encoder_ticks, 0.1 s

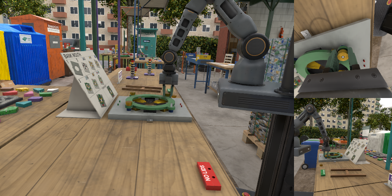R joints -4 35 123 0 22 83, 428 27 65, 0 0 -100, -98 -20 0, 27. Torso joints 589. Base. Camera 222 1007 302, 30 -92 -26, -95 -32 3
2000,2441,3447,2046,2303,2993,27,589,0,0,2048

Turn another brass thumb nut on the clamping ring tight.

2000,2442,3447,2046,2303,3016,19,589,0,0,2048
